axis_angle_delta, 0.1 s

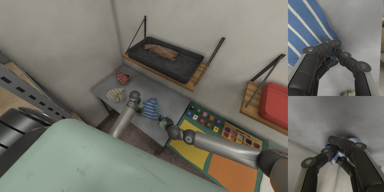R 465 25 72, 54 36 -76, -75 61 -24, 0, tips 0 -6 145, 23 -6 143, 0 9 149, -23 -5 144. L 479 233 32, 5 -2 -100, -82 57 -6, 0, tips 0 7 146, 23 1 144, 0 -11 148, -23 -1 145. Base. Head 23 54. Camera 122 28 829, 53 22 -81, 39 -92 0

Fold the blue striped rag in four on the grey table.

right position: -0.3 -0.4 0.8; rotation: -0.90 0.43 -0.07 0.8; thumb: 0.0 1.4 -0.7; index: 0.0 0.0 0.1; middle: 0.0 -1.4 -0.5; ring: 0.0 -0.1 -0.1
left position: 0.1 0.2 1.4; rotation: -0.06 -0.91 0.42 2.4; thumb: 0.0 -1.1 -0.6; index: 0.0 0.0 0.0; middle: 0.0 1.0 -0.3; ring: 0.0 0.2 -0.1
base: 0.0 0.0 0.0
head: -0.1 -0.1
